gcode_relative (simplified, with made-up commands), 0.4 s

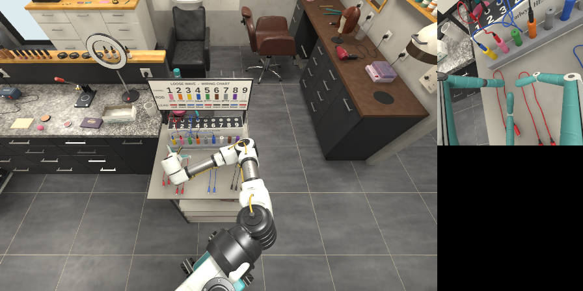R 632 -246 1004, 52 -32 -79, -83 1 -55, 24, tips 0 -19 167, 15 9 167, -16 9 168. Base. Head -42 57. Camera 27 -56 2044, 40 -35 -85, -66 -75 0

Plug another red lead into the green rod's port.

G91 G1 X4.6 Y68.4 Z-53.3 A3.9 B7.3 C4.0 S24.2
